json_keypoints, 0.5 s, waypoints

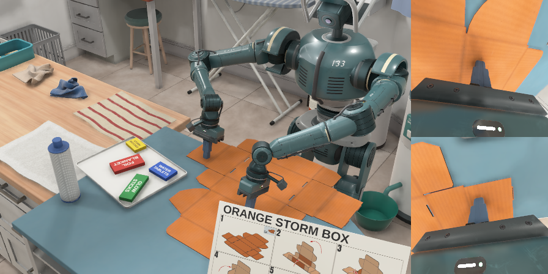R 459 -257 17, 18 0 -98, 0 -100 -1, 0. L 625 51 17, 33 0 -95, 95 0 33, 0. Base. Camera 1574 721 1086, -62 -55 -55, -64 77 -4
{"right": {"points": [437.5, -257.5, 134.9, 458.8, -246.9, 16.9, 458.8, -266.9, 16.8]}, "left": {"points": [585.9, 51.4, 130.9, 634.4, 51.1, 20.7, 615.5, 51.1, 14.2]}, "base": [0.0, 0.0, 0.000]}

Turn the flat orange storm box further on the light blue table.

{"right": {"points": [496.8, -260.4, 122.9, 517.8, -250.2, 4.8, 517.7, -270.3, 4.8]}, "left": {"points": [634.7, 50.4, 117.1, 691.8, 49.6, 11.0, 673.4, 49.7, 3.0]}}
